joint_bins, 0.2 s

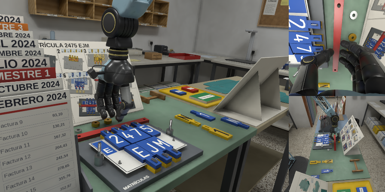R joints -19 50 -1 94 1 35 6, 734 230 62, 0 0 -100, 98 21 0, 16, tips 0 -21 176, 30 19 178, 0 19 178, -30 19 178. Torso joints 625. Base. Camera 97 511 335, 82 -49 -29, -49 -87 9

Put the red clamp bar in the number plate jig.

127 131 127 129 128 123 129 26 128 128 128 128 128 128 128 128 128 128 128 128 128 128 128 128
